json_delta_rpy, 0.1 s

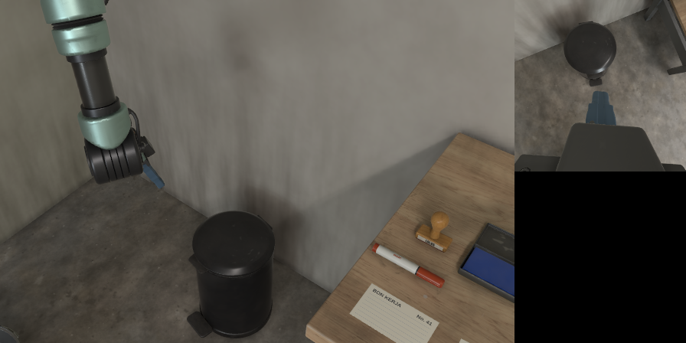R -18 186 745, 20 31 -93, 84 -54 0, 0. Camera 696 -488 1720, -39 60 -70, 84 55 1

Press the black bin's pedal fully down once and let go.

{"arm": {"position": {"x": -0.1, "y": 0.0, "z": -9.8}}}
